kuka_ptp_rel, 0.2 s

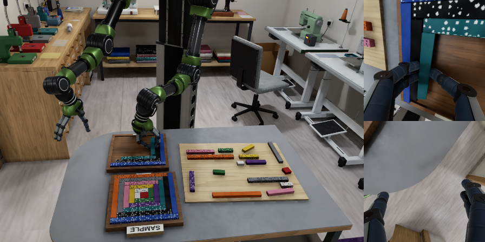R joints -9 45 40 14 -110 22, 685 -99 97, 20 2 -98, 96 -22 19, 126, tips 0 -75 146, 12 74 147, -12 74 147. L joints -3 10 87 16 -86 126, 523 205 40, -20 30 -93, 50 -79 -36, 15, tips 0 17 145, 12 -16 146, -12 -16 146. Torso joints 732. Base. Camera 1437 773 828, -77 -36 -52, -45 89 4

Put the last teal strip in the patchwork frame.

R: PTP_REL {A1 0.00, A2 0.06, A3 -0.12, A4 0.00, A5 0.05, A6 -0.01}
L: PTP_REL {A1 -0.14, A2 0.07, A3 -0.10, A4 -0.02, A5 0.06, A6 0.13}
L: GRIP(0.3)
